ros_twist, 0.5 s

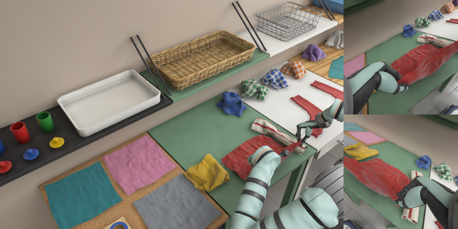R 354 -121 112, -18 37 -91, 98 4 -18, 0, tips 11 35 105, 17 40 105, 2 41 106. L 355 122 112, -18 -36 -91, -98 6 17, 0, tips 14 -33 105, 19 -40 105, 7 -40 107. Base. Camera -69 796 1028, 64 -42 -65, -58 -81 -4

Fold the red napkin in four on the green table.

right_twist: {linear: {x: 0.058, y: -0.002, z: -0.006}, angular: {x: -0.04, y: 0.16, z: 0.02}}
right_gripper: {position: 0.000}
right_thumb: {thumb_x: 0.000, thumb_y: 0.000, thumb_z: 0.000}
right_index: {index_x: 0.000, index_y: 0.000, index_z: 0.000}
right_middle: {middle_x: 0.000, middle_y: 0.000, middle_z: 0.000}
left_twist: {linear: {x: 0.057, y: 0.002, z: -0.005}, angular: {x: 0.04, y: 0.16, z: 0.00}}
left_gripper: {position: 0.000}
left_thumb: {thumb_x: 0.000, thumb_y: 0.000, thumb_z: 0.000}
left_index: {index_x: 0.000, index_y: 0.000, index_z: 0.000}
left_middle: {middle_x: 0.000, middle_y: 0.000, middle_z: 0.000}
cmd_vel: {linear: {x: 0.000, y: 0.000}, angular: {z: 0.000}}
